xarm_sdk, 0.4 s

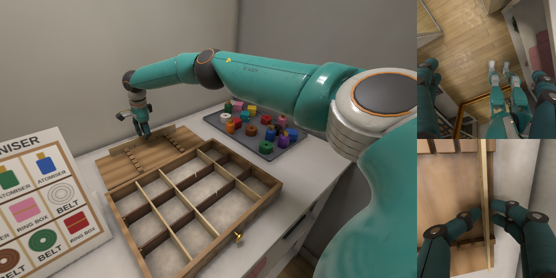R 440 -734 892, 9 -16 -98, 48 -86 19, 13, tips 0 -16 145, 12 15 146, -12 15 146. L 465 200 1059, 1 0 -100, 0 -100 0, 126, tips 0 75 145, 12 -74 147, -12 -74 147. Base. Camera 278 -55 1323, -12 -80 -58, -99 17 -2
right.set_servo_cartesian([439.7, -733.6, 892.0, 169.1, 0.0, 29.1])
right.set_gripper_position(91)
right.move_thumb(0.0, -16.0, 145.2)
right.move_index(11.5, 14.5, 146.3)
right.move_middle(-11.5, 14.6, 146.4)
left.set_servo_cartesian([465.5, 200.5, 1058.8, 179.9, -0.3, 0.1])
left.set_gripper_position(850)
left.move_thumb(0.0, 75.2, 145.4)
left.move_index(11.5, -74.1, 146.5)
left.move_middle(-11.5, -74.1, 146.5)
base.move(0.0, 0.0, 0.0)

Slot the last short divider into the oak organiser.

right.set_servo_cartesian([439.8, -733.8, 887.1, 169.1, 0.0, 29.1])
right.set_gripper_position(58)
right.move_thumb(0.0, -12.0, 145.2)
right.move_index(11.5, 11.5, 146.2)
right.move_middle(-11.5, 10.6, 146.4)
left.set_servo_cartesian([465.7, 200.6, 1058.9, 179.9, -0.4, 0.1])
